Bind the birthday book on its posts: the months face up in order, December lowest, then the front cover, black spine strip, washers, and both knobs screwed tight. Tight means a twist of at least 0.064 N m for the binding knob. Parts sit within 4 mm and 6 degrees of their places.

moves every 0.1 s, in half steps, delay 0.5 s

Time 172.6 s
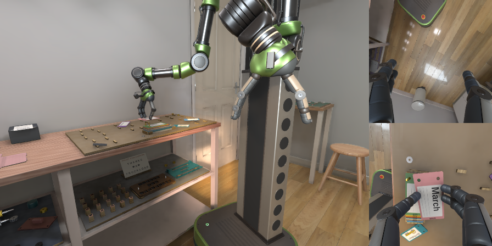C513 R445546507494600499424496565039t500472646i512528647m488528647e521475517 L545518352500600500587500451126t500575645i512426647m488426647e588475423

R502506501
hold
hold
hold
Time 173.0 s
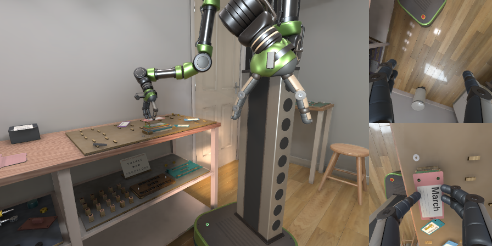C513 R450547503500600500435500576039t500472646i512528647m488528647e523475516 L545518352500600500587500451126t500575645i512426647m488426647e588475423

hold
hold
hold
hold
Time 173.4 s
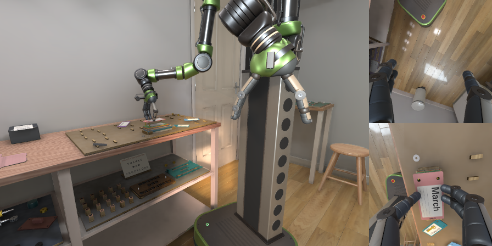C513 R450547503500600500436500577039t500472646i512528647m488528647e523475516 L545518352500600500587500451126t500575645i512426647m488426647e588475423

hold
R504500501
R504502501
hold
R504504501
R504504501
R502506501
R502508501
R502514501
R502520501
R502524501
